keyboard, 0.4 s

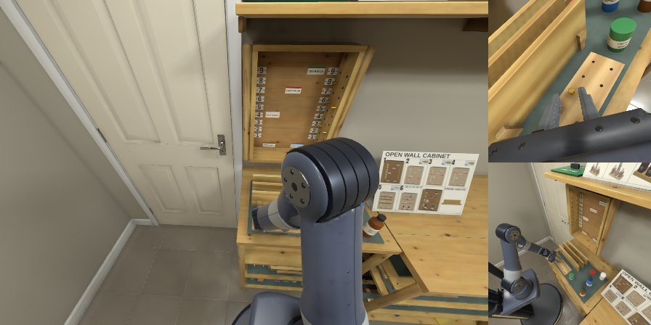R 180 631 386, 53 70 48, 68 0 -74, 31. Base. Camera 1563, 0 65 76, 100 0 0

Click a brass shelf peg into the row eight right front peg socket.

> d3 f8 w3 x12
